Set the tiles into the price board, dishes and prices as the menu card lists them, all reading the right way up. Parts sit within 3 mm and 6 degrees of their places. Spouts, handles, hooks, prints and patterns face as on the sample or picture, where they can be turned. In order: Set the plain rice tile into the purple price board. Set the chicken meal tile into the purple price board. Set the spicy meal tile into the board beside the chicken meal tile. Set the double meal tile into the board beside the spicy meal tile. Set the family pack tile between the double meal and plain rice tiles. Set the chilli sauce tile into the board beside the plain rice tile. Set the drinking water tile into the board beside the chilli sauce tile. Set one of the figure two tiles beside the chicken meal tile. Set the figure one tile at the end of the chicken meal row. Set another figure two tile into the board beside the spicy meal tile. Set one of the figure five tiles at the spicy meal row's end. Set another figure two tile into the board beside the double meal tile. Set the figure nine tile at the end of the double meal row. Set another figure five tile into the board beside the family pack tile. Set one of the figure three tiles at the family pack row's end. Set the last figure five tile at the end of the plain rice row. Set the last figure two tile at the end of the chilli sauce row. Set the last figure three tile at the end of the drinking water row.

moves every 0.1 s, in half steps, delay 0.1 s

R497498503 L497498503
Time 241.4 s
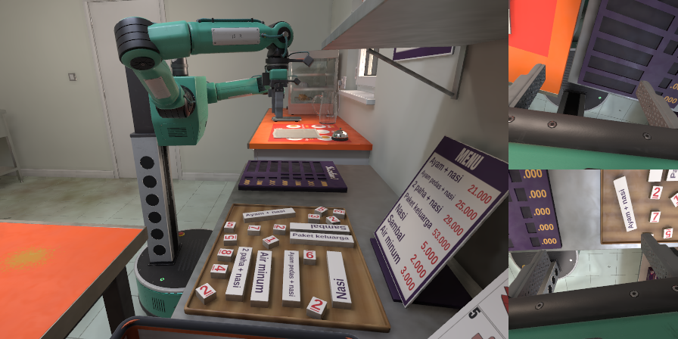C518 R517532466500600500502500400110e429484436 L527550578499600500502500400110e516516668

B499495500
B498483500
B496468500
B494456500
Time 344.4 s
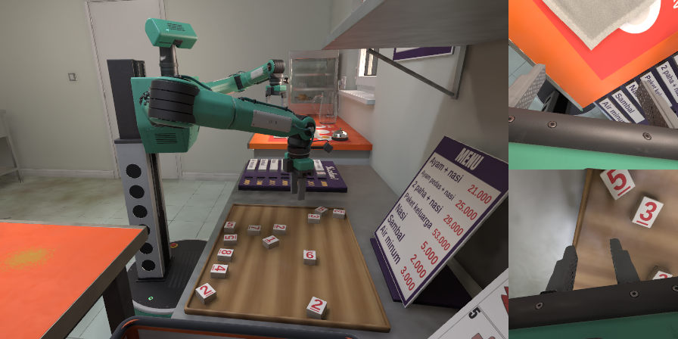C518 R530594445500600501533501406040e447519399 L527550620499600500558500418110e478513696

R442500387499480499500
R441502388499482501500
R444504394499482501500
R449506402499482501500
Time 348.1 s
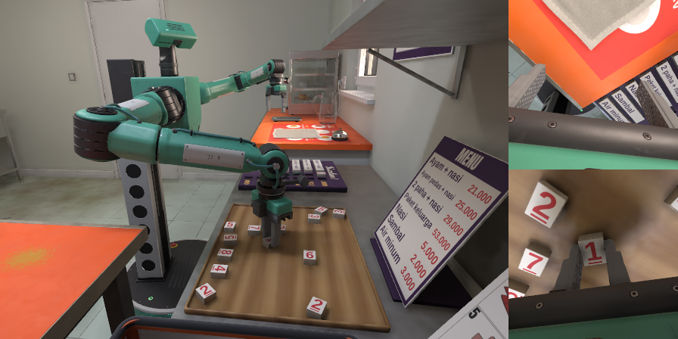C518 R509604405500600500555500416027e418531395 L528550620499600500558501418110e478513696

R501456504
R508456520
R516460537500504500500
R532472563500510500500
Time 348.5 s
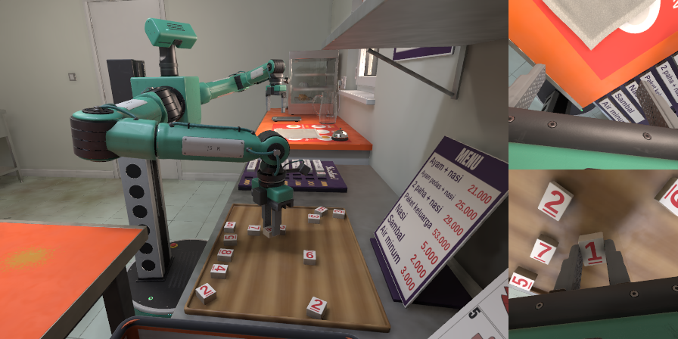C518 R511595408501600500555500416027e419530395 L527549620499600500558501418110e478513696

R546486586500514500500
R555494605500518500500
R559496615500520500500e599460517
R560498619501522499500
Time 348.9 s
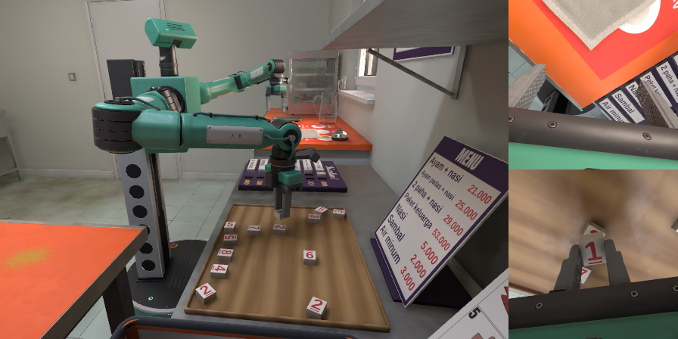C518 R521593427500600500544500410027e437524396 L528550620499600500558501418110e478513696

R560496616501522499500
R560498616500522500500
R560498616501522499500e615468551
R560496619501522499500
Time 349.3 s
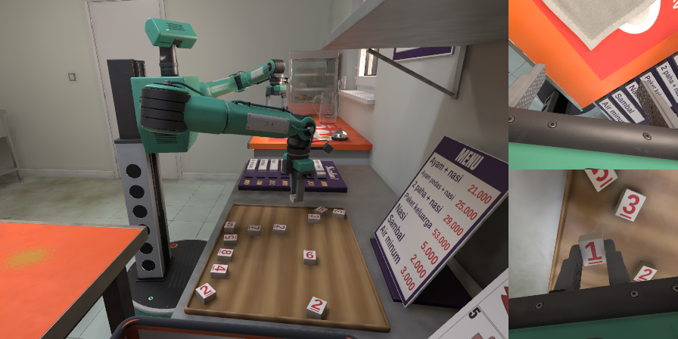C518 R535593452500600500529500404027e461517405 L528550620499600500558501418110e478513696

R560496616501522499500
R560498616500520500500
R560498616501522499500e602488582
R560500616500522497500e595486589
